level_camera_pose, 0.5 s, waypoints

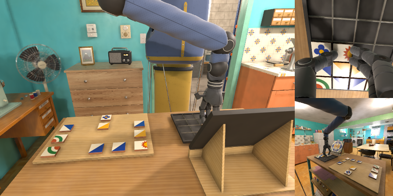R 286 403 647, 0 100 0, -9 0 100, 28, tips 0 -26 176, 15 24 178, -15 24 178. Camera 1296, -1 39 92, 100 2 0
R572601412500600500491500600028t500500500i500500500m500500500

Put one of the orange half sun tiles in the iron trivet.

R572601412500600500492500600035t500497500i500504500m500504500
